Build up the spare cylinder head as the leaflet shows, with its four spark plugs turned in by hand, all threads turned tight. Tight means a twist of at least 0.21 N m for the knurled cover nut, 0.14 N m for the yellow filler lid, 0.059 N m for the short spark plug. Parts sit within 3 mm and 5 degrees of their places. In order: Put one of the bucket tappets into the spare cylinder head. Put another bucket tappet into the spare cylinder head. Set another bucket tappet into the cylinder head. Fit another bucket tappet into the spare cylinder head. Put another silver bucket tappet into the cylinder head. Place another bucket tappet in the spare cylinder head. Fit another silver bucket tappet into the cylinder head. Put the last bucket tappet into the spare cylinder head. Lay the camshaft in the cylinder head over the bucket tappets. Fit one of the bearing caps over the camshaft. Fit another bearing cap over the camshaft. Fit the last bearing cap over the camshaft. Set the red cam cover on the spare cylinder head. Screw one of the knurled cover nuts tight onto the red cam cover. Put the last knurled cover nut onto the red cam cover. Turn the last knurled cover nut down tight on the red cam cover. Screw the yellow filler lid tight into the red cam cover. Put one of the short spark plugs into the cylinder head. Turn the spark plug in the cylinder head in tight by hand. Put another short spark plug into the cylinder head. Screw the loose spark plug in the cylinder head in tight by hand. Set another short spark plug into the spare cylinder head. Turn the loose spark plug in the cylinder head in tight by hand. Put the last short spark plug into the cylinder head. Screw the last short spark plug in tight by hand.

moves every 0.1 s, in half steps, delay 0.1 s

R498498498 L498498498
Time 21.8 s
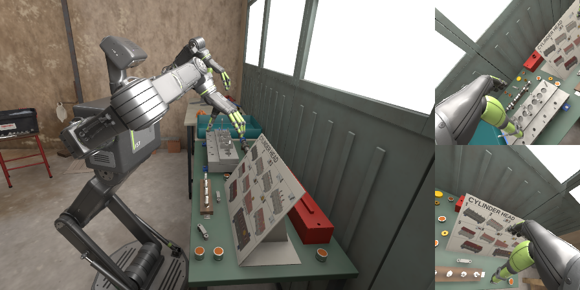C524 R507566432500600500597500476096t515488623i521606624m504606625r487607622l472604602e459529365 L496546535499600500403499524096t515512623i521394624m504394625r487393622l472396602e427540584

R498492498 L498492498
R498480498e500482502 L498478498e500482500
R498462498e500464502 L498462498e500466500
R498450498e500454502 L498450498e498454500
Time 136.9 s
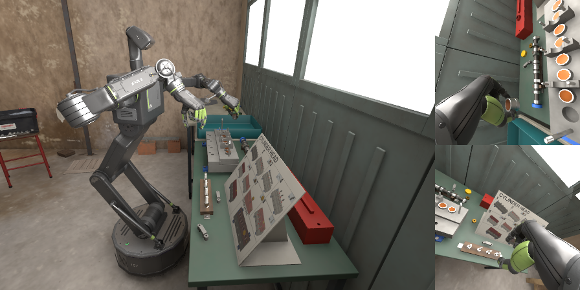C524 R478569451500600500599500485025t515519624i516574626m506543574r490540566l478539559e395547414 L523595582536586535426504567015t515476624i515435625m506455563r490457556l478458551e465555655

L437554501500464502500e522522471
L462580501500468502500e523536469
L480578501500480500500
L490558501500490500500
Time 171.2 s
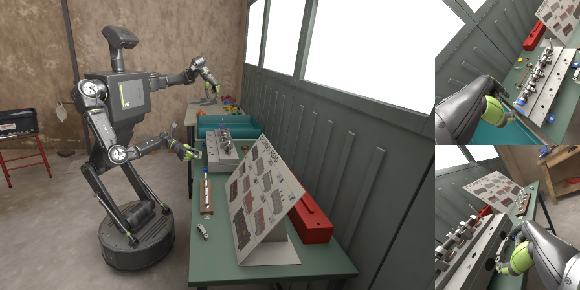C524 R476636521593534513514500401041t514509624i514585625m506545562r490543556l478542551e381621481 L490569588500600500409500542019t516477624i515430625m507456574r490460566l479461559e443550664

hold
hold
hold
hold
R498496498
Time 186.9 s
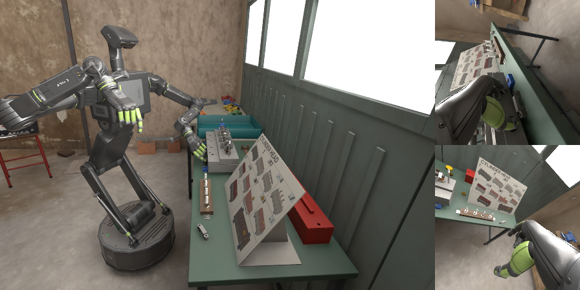C524 R421569438500600500591500458053t515500624i515593625m506544574r490540566l479539559e336555423 L482638521566574510485500599041t515492624i515415626m506456574r490460566l479461560e463589614

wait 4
L499500504t500507500i500493500
L497502508
L497502508
L499504508500502500500
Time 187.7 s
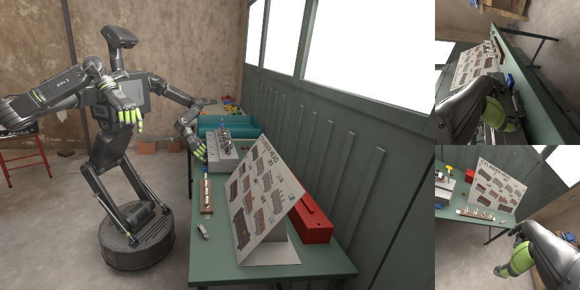C524 R421569438500600500591500458053t515500624i515593625m506544574r490540566l479539559e336555423 L482639522566574510485500599050t515498625i515409626m506456574r490460566l479461560e462589615

L499510506
L501514504
L500514502
L500512502
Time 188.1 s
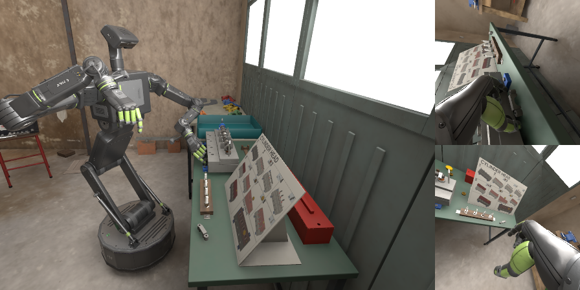C524 R421568438500600500591500458053t515500624i515593625m506544574r490540566l479539559e336555423 L482641523566574509486500599052t515499625i515408626m506456574r490460566l479461560e462590616

L500512502
L499510504
L495506509
L492500513
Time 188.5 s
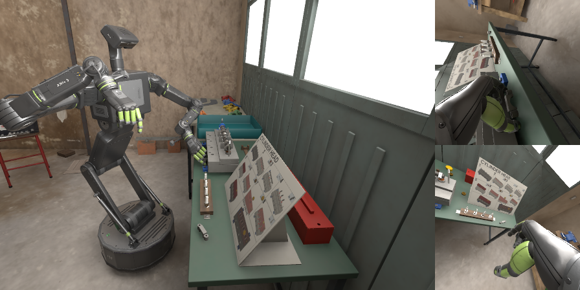C524 R421569438500600500591500458053t515500624i515593625m506544574r490540566l479539559e336555423 L482644523566574509486500599052t515499625i515408626m506456574r490460566l479461560e461591616

L488498514
L484498512
L482498513
L484498512
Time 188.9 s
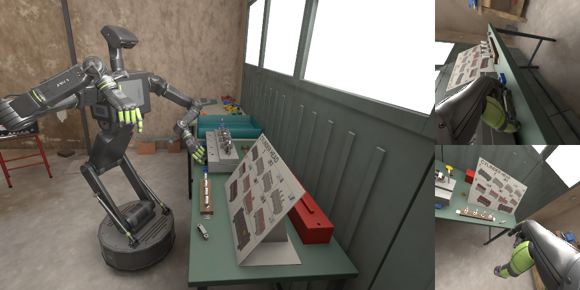C524 R421568438500600500591500458053t515500624i515593625m506544574r490540566l479539559e336555423 L479644525566574509486500599052t515499625i515408626m506456574r490460566l479461560e460592618

L484498512
L484498512
L484500512e501498506
L484500512
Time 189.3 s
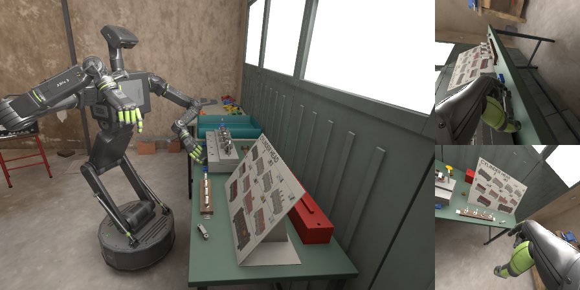C524 R421569438500600500591500458053t515500624i515593625m506544574r490540566l479539559e336555423 L476644527566574509486500599052t515499625i515408626m506456574r490460566l479461560e459593620

L486498514
L486498514
L486498514
L486498516
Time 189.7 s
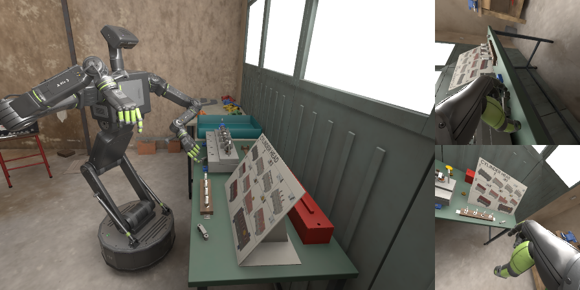C524 R421568438500600500591500458053t515500624i515593625m506544574r490540566l479539559e336555423 L473644530566574509486500599052t515499625i515408626m506456574r490460566l479461560e459593621

L488498516
L490498516
L492498513
L494496511
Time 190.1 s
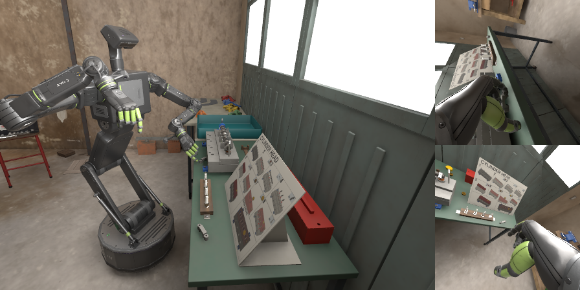C524 R421568438500600500591500458053t515500624i515593625m506544574r490540566l479539559e336555423 L470644533566574509486500599052t515499625i515408626m506456574r490460566l479461560e458593624

L494484501
L495470491
L496464488
L497466492
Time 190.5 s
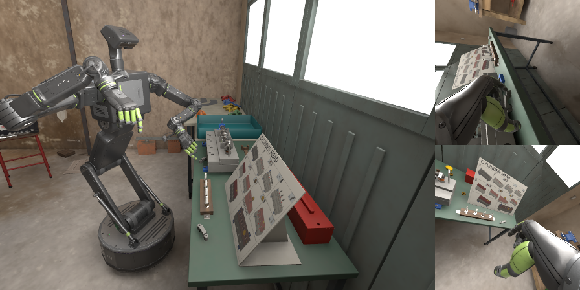C524 R421568438500600500591500458053t515500624i515593625m506544574r490540566l479539559e336555423 L469641532566574509486500599052t515499625i515408626m506456574r490460566l479461560e458592624

L498478498
hold
hold
hold
L502500498498494498500t500495500i500505500
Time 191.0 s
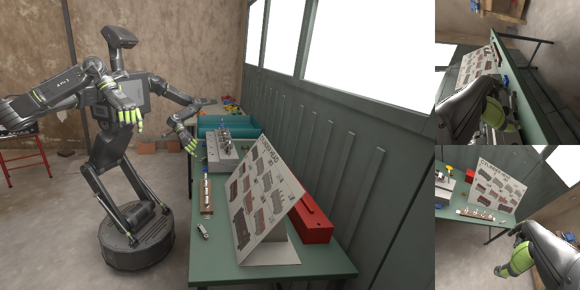C524 R421568438500600500591500458053t515500624i515593625m506544574r490540566l479539559e336555423 L469637531566574509486500599052t515499625i515408626m506456574r490460566l479461560e459591623

L503498495498486498500t500489500i500511500
L505498491500480498500t500489500e501514464
L506498489499474496500t500489500i500510500e502516455
L510500488497470496500t500490500i500511500
